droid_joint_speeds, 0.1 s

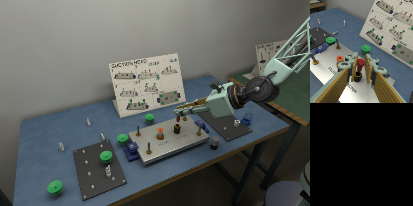R joints 23 27 124 -121 35 -31, 721 -472 176, 41 -71 -58, -86 -51 1, 19. Torso joints 24. Base. Camera 1161 93 707, -39 -72 -57, -88 47 1

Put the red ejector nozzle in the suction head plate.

[0.00, 0.01, 0.01, -0.03, 0.02, 0.04, 0.94, 0.000, 0.000, 0.000, 0.00]
